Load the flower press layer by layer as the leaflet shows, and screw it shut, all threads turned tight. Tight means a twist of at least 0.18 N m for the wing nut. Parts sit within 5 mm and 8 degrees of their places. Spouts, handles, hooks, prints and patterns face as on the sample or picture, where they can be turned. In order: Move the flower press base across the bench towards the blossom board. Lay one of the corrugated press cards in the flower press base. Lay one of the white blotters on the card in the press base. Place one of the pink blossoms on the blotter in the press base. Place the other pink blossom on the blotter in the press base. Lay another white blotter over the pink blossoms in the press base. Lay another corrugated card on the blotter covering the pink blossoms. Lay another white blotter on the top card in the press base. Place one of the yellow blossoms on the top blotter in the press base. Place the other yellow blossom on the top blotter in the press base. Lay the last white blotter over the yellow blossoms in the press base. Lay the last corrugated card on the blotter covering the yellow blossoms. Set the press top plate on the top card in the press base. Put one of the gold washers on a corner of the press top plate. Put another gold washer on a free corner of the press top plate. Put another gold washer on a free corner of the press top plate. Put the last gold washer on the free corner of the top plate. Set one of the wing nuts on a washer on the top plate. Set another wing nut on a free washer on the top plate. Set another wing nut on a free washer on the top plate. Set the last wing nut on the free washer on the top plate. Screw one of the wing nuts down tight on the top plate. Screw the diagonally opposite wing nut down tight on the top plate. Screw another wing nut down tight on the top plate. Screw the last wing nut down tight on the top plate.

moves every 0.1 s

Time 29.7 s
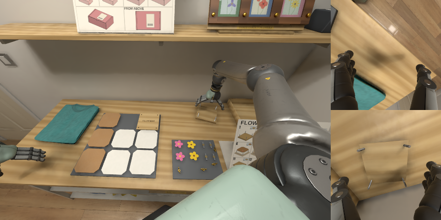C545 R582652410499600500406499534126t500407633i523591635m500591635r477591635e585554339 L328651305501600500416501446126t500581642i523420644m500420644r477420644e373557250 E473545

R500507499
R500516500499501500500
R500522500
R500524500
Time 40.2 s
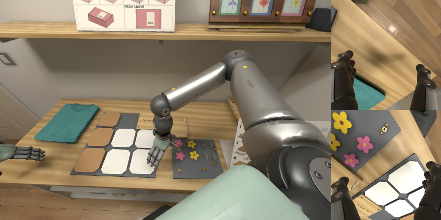C545 R499648322501600500439501421126t500407633i523591635m500591635r477591635e561545346 L328649305501600500416501446126t500581642i523420644m500420644r477420644e373555250 E473545

hold
hold
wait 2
R501500500
hold
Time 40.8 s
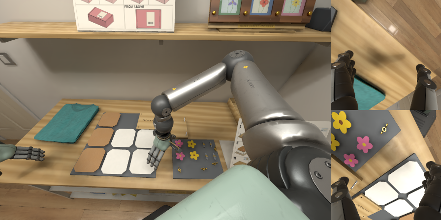C545 R499648322500600500439500421126t500407633i523591635m500591635r477591635e561546346 L328649305501600500416501446126t500581642i523420644m500420644r477420644e373555250 E473545

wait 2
Rt500501501i500501499m500499501r500501500
Rt500505504i500504498m500495504r500504499
Rt500511508m500489508r500506497
Rt500515510i500509495m500486509r500506497
Rt500513508m500487507r500507495
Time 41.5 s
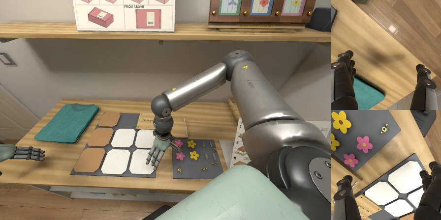C545 R499648322500600500439500421126t500415640i523597632m500582642r477598632e561546346 L328649305501600500416501446126t500581642i523420644m500420644r477420644e373555250 E473545

hold
Rt500505503i500502499m500496502r500502498
Rr500501499
hold
